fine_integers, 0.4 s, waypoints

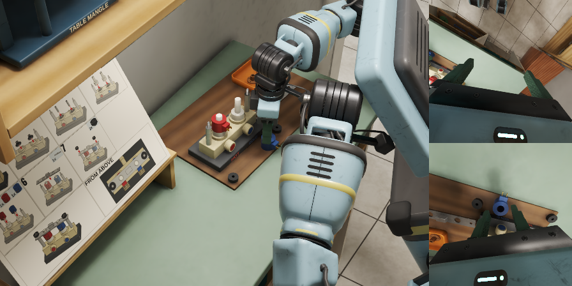R 484 -229 57, -1 0 -100, -11 99 0, 45. L 331 155 301, 0 0 -100, 0 100 0, 110. Base. Camera 320 846 1110, 19 -68 -71, -97 -26 -1
48405,-22887,5704,1659,-31311,-35,4522,33105,15543,30056,1,-31415,4,11000,0,0,0

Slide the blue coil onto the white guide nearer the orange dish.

48406,-22875,3483,1642,-31328,-45,4522,33096,15536,30056,-6,-31415,6,11000,-7,-18,0
